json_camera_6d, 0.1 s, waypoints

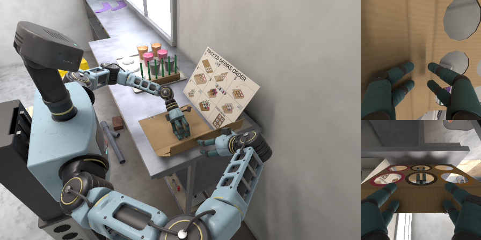R 118 79 769, -34 3 94, -89 31 -33, 83, tips 19 -50 131, 19 50 131, -19 50 131, -19 -50 131. L 16 74 1035, 38 92 -11, 27 -23 -94, 23, tips 19 20 131, 19 -20 131, -19 -20 131, -19 20 131. Base. Camera 1698, 1 -71 -70
{"right": {"position": [0.118, 0.079, 0.769], "rotation": [0.305, 0.949, 0.078, -0.889, 0.313, -0.334], "gripper": 0.083, "thumb": [0.019, -0.050, 0.131], "index": [0.019, 0.050, 0.131], "middle": [-0.019, 0.050, 0.131], "ring": [-0.019, -0.050, 0.131]}, "left": {"position": [0.016, 0.074, 1.035], "rotation": [0.886, -0.320, 0.335, 0.271, -0.227, -0.935], "gripper": 0.023, "thumb": [0.019, 0.020, 0.131], "index": [0.019, -0.020, 0.131], "middle": [-0.019, -0.020, 0.131], "ring": [-0.019, 0.020, 0.131]}, "base": [0.000, 0.000, 0.000]}

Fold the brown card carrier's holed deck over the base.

{"right": {"position": [0.122, 0.114, 0.795], "rotation": [0.304, 0.950, 0.077, -0.889, 0.312, -0.335], "gripper": 0.083, "thumb": [0.019, -0.050, 0.132], "index": [0.019, 0.050, 0.132], "middle": [-0.019, 0.050, 0.131], "ring": [-0.019, -0.051, 0.131]}, "left": {"position": [0.016, 0.078, 1.038], "rotation": [0.888, -0.316, 0.335, 0.273, -0.226, -0.935], "gripper": 0.036, "thumb": [0.019, 0.020, 0.131], "index": [0.019, -0.033, 0.134], "middle": [-0.019, -0.033, 0.133], "ring": [-0.019, 0.020, 0.131]}, "base": [0.001, 0.000, 0.000]}
